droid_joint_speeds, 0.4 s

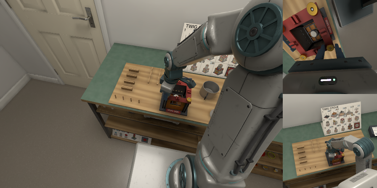R joints -5 14 15 129 -6 38 134, 411 115 143, 1 0 -100, -94 33 -1, 34. Torso joints 528. Camera -5 164 709, 57 11 -81, 19 -98 0

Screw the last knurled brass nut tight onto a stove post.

[0.32, 0.03, 0.34, -0.01, -0.12, 0.02, -1.97, 0.70, 0.000]
